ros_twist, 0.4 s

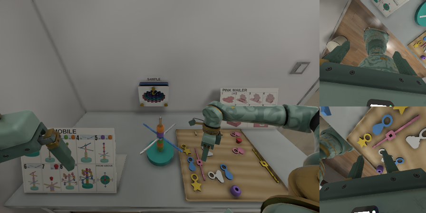R 310 -365 140, -22 19 -96, 54 -79 -28, 47. L 325 124 398, 0 0 -100, 0 -100 0, 110. Base. Head -27 34. Camera 136 -41 617, 73 -38 -57, -46 -89 0

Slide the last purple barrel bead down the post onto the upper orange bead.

right_twist: {linear: {x: -0.112, y: -0.059, z: -0.054}, angular: {x: -0.39, y: 0.47, z: -0.38}}
right_gripper: {position: 0.047}
left_twist: {linear: {x: 0.000, y: 0.000, z: 0.000}, angular: {x: 0.00, y: 0.00, z: 0.00}}
left_gripper: {position: 0.110}
cmd_vel: {linear: {x: 0.000, y: 0.000}, angular: {z: 0.000}}
head: {pan: 0.00, tilt: 0.00}
